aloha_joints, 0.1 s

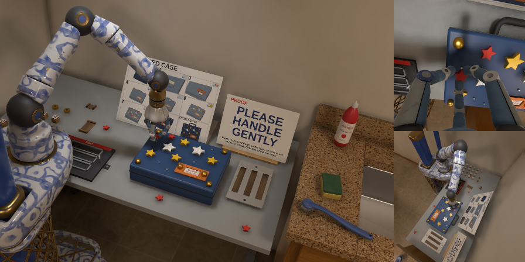R joints 13 46 -49 107 46 50 30, 347 -344 116, 0 1 -100, -44 -90 -1, 19, tips 0 -17 146, 14 8 147, -16 9 146. Torso joints 581. Base. Camera -899 -744 1215, 76 15 -63, 26 -96 9
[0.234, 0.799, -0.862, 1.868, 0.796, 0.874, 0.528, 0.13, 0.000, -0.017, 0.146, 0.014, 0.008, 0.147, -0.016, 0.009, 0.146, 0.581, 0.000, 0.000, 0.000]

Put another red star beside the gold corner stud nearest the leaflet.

[0.238, 0.807, -0.852, 1.871, 0.807, 0.858, 0.522, 0.03, 0.000, -0.014, 0.145, 0.010, 0.006, 0.145, -0.013, 0.007, 0.145, 0.581, 0.000, 0.000, 0.000]
